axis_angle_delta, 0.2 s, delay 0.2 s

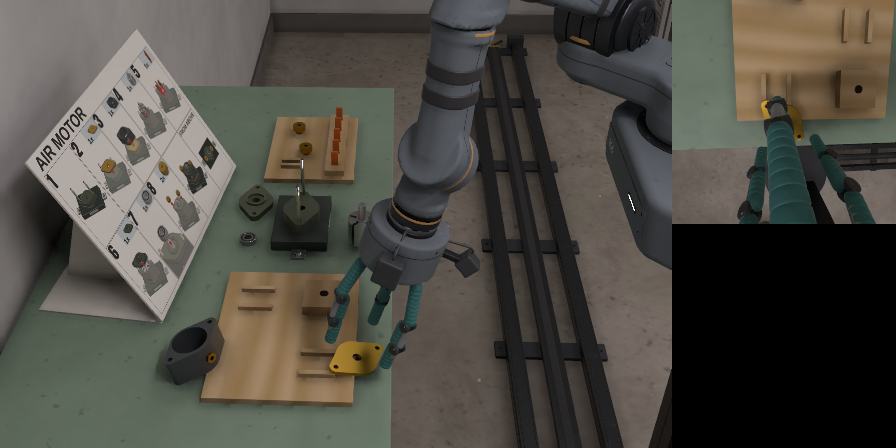R 478 133 46, 28 0 -96, 66 -72 19, 76. Base. Camera 452 998 874, 6 -80 -60, -100 -6 -2

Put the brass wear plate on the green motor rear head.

position: 0.8 -0.3 -2.5
base: 0.0 0.0 0.0
